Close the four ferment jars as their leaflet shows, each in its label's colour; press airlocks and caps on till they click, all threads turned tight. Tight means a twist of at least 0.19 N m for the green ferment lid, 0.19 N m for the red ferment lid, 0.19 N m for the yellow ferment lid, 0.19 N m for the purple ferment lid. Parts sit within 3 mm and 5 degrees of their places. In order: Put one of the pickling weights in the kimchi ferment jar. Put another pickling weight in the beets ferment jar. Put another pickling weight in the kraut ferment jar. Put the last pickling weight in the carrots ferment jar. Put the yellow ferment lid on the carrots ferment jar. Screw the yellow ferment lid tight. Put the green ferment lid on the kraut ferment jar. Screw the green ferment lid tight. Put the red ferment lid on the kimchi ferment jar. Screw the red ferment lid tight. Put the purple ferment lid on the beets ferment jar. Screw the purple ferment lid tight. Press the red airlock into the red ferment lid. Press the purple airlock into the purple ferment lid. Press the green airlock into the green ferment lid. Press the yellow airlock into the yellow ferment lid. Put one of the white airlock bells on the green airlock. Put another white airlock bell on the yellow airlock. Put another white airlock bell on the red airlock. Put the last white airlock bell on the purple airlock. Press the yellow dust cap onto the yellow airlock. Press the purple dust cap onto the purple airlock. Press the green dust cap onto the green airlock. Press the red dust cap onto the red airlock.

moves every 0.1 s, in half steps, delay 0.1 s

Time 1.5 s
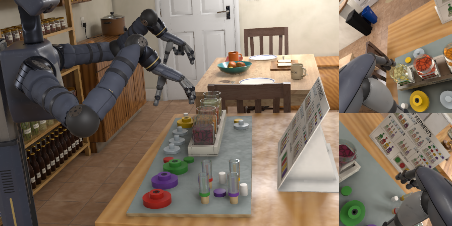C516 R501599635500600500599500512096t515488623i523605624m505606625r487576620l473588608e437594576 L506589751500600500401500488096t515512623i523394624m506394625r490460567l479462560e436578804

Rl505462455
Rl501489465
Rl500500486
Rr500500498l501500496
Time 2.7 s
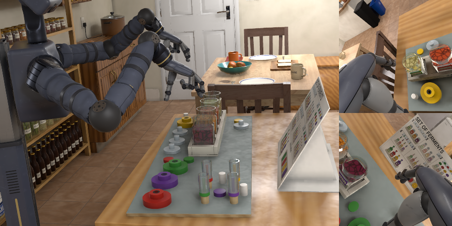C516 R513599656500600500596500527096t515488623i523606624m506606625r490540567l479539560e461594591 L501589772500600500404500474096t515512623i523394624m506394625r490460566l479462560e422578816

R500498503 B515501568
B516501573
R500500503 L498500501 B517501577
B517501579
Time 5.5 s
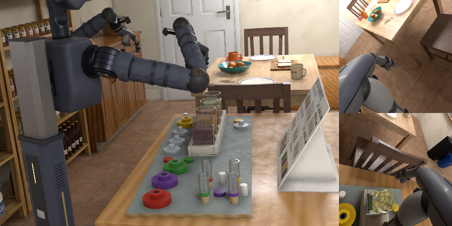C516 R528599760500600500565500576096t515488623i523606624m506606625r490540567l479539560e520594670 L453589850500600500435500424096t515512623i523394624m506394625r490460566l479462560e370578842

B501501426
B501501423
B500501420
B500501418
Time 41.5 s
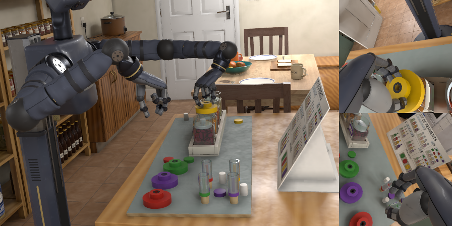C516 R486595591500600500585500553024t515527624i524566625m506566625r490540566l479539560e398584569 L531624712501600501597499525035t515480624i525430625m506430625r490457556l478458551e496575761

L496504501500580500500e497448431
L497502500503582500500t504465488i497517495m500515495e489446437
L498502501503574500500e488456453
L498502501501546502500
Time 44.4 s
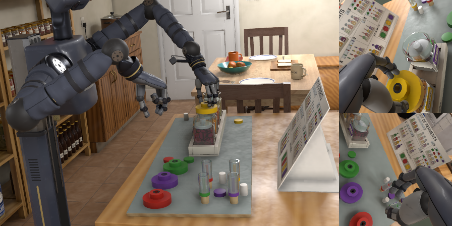C516 R486595591500600500585500553024t515527624i524566625m506566625r490540566l479539560e398584569 L531623712500600500442500582053t515487625i523419625m506419626r490460566l478461560e479529785

L499500498500466500500e494482479
L500500500500464500500e496488482
L501500502500458500500e500496490
L500500500500452500500e508512504
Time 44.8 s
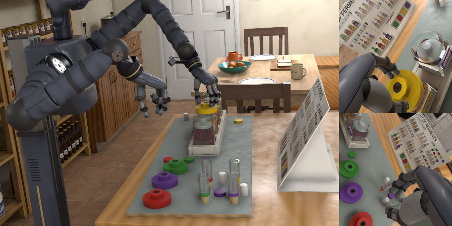C516 R486595591500600500585500553024t515527624i524566625m506566625r490540566l479539560e398584569 L531623712500600500424500564053t515487625i523419625m506419626r490460566l478461560e479526782

L502498499500450500500e515526509
L503498500500450500500
L500500500500432500500e514510469
L500500497500410500500e530534464
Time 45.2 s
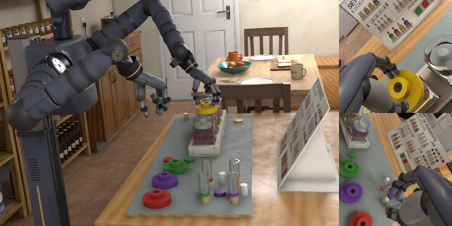C516 R486595592500600500585500553024t515527624i524566625m506566625r490540566l479539560e398584569 L531623712500600500405500531053t515487625i523419625m506419626r490460566l478461560e481530781

L500502497500394500500e539554456
L500502500500388500500
L498502501501388502500
L497500500501386502500
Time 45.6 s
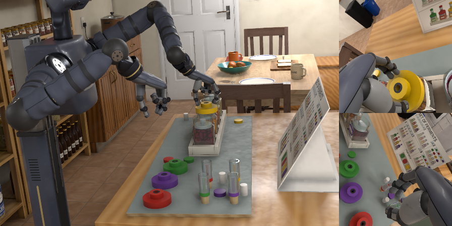C516 R486595591500600500585500553024t515527624i524566625m506566625r490540566l479539560e398584569 L531623712500600499411500454053t515487625i523419625m506419626r490460566l478461560e488538768

L496502498501386502500
R500500500 L499502498501386502500
L500502500501386502500
L498502501501388502500
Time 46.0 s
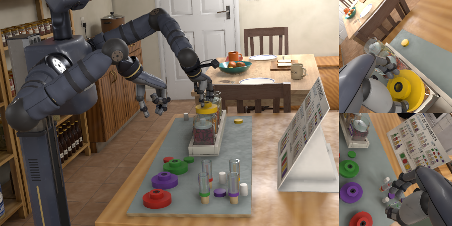C516 R486595591500600500585500553024t515527624i524566625m506566625r490540566l479539560e398584569 L531622712501600500476500403053t515487625i523419625m506419626r490460566l478461560e491548752

L497500500500406500500
L499500498500434500500e502528473
L501500502498452501500
L498502501498458501500e495500478
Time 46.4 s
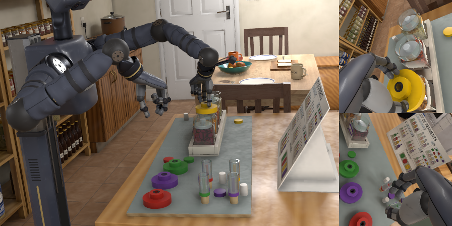C516 R486595591500600500585500553024t515527624i524566625m506566625r490540566l479539560e398584569 L531623712500600500537500407053t515487625i523419625m506419626r490460566l478461560e492555746

L498502501500458500500e484474457
L500498500502466499500e478468453
L502496499499482498500
hold
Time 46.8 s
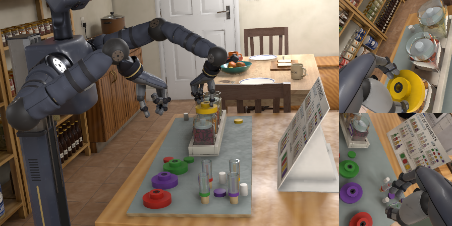C516 R486595591500600500585500553024t515527624i524566625m506566625r490540566l479539560e398584569 L531623712500600501561500421053t515487625i523419625m506419626r490460566l478461560e489551739

hold
hold
hold
L499502498t500493500i500507500m500508500
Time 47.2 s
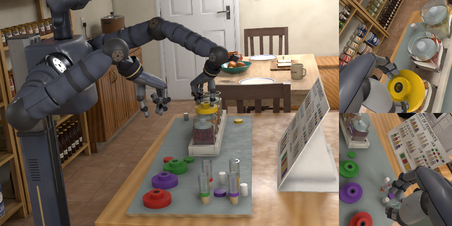C516 R486595591500600500585500553024t515527624i524566625m506566625r490540566l479539560e398584569 L531623712500600500562500421053t515487625i523419625m506419626r490460566l478461560e489551739

L500504500t500488500i500512500m500512500
L501504502t500488500i500512500m500512500
L500502503500506500500t500489500i500509500m500508500
L498502501500532500500t501489498i499505499m500505498r500500499l501500499e502492512
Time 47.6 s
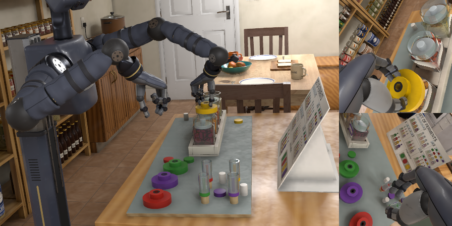C516 R486595591500600500585500553024t515527624i524566625m506566625r490540566l479539560e398584569 L531623712500600500561500421037t515480625i524427626m506429626r490460566l478461560e489551739

L500504500501562502500t502476493i499511497m500510495r500500497l501500497e505494529
L501504502501588502500t503465487i498516495m499515493e512494547
L503502500500602500500r500500497l501500497
L501502502499608498500t503465488i498519495m499517494r500500497l501500497e502470557
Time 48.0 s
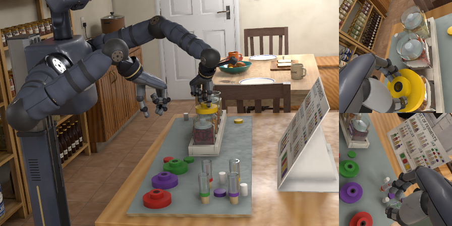C516 R486595591500600501585500553024t515527624i524566625m506566625r490540566l479539560e398584569 L531624712499600500515500401035t515478624i524427626m506429625r490460563l479461557e490548747

L500500500500610500500i498520495e503478572
L500502500500610500500r500500497l500500498e507498586
L502502499500608500500l500500498e506510597
L502500499497608500500r500499497
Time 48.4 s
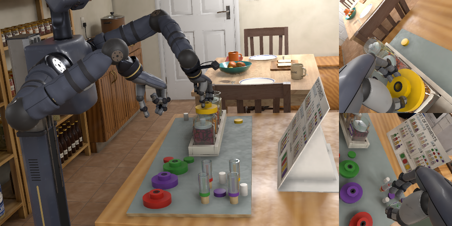C516 R486595591500600500585500553024t515527624i524566625m506566625r490540566l479539560e399584569 L531624712500600501438500422035t515478624i523427626m505430625r490460560l479461554e491546765

L502500499498608501500
L500500497500608500500l500499499e483496595
L499502498500608500500
L499502498500606500500r499499499l500499499e477510590
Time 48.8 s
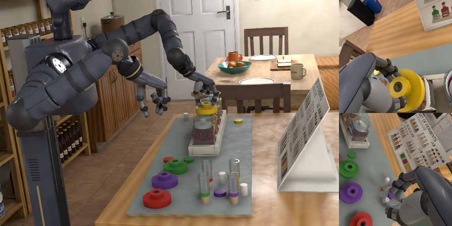C516 R486595591500600500585500553024t515527624i524566625m506566625r490540566l479539560e398584569 L531624712500600501400500491035t515478624i523428626m505430625r490459558l479460552e488546786

L498502501498600501500
L497502500498588501500e482512555
L499502498498574501500r500499499l500499499
L499502498498566501500
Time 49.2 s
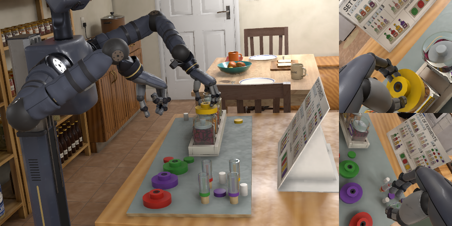C516 R487595591500600500585500553024t515527624i524566625m506566625r490540566l479539560e398584569 L531624712500600501419500558035t515478624i523428626m505430625r490459557l478460552e484549798

L499502498498564501500
L499502498500564500500e505554519
L499502498500564500500e510578515
L498502501500566500500e512588506
